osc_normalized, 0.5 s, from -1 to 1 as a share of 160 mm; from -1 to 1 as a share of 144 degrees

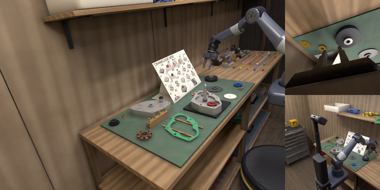R 651 -72 108, 17 35 -92, -98 9 -15, 37. Base. Camera 8 1362 581, 65 -65 -40, -74 -66 -13

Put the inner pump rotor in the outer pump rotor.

[0.699, 0.383, -0.091, 0.087, 0.027, -0.098, 0.32, 0.000, 0.000, 0.000]
